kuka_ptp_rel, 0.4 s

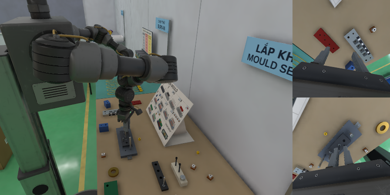R joints 77 -3 -118 109 -67 -21 66, 332 -19 128, 1 0 -100, -71 -71 -1, 16. L joints 83 46 -118 92 -57 -6 -109, 491 383 135, -1 0 -100, -90 -43 0, 70. Torso joints 913. Base. Camera 81 -771 728, 39 80 -46, 90 -44 0

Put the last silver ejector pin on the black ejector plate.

R: PTP_REL {A1 1.39, A2 16.64, A3 -2.38, A4 9.04, A5 2.71, A6 -4.31, A7 4.56}
R: GRIP(21.7)
L: PTP_REL {A1 -2.81, A2 -0.96, A3 3.66, A4 -13.33, A5 -0.67, A6 5.14, A7 25.01}
